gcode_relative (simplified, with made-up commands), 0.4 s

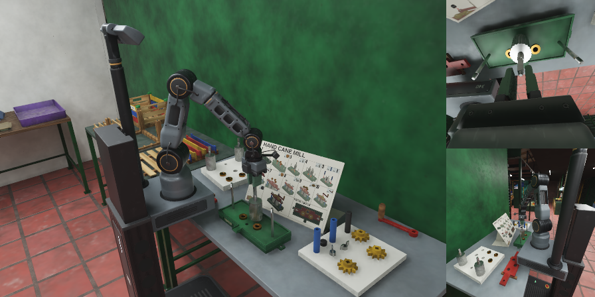R 306 -226 219, -1 0 -100, 7 -100 0, 19. Base. Camera -403 -1252 918, 45 80 -40, 85 -51 -7

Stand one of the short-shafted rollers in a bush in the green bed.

G91 G1 X23.3 Y66.8 Z16.9 A-0.1 B0.0 C0.0 S18.9
